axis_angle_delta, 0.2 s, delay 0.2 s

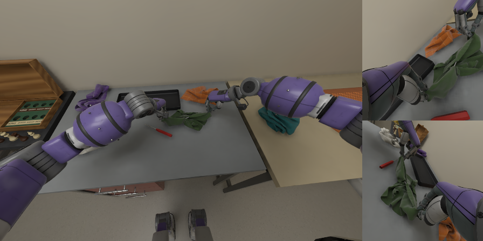R 531 -195 862, 4 6 -100, 57 82 7, 0, tips 17 46 121, 23 56 126, 6 51 123, -10 43 56. L 504 56 870, 0 0 -100, -96 29 0, 0, tips 14 -41 124, 25 -48 125, 2 -49 125, -10 -43 56. Base. Head -5 55. Camera 143 -6 1342, 57 -5 -82, -9 -100 0

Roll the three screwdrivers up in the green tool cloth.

right position: 0.0 -0.1 0.0; thumb: 0.1 1.8 -0.9; index: -0.3 -1.5 -0.6; middle: -0.1 -0.8 -0.4; ring: 0.0 0.0 0.0
left position: -1.9 -0.6 0.7; rotation: 0.02 0.07 -1.00 3.2; thumb: 0.4 -2.2 -0.9; index: -0.5 1.0 -0.5; middle: 0.3 1.0 -0.5; ring: -0.1 0.1 0.0
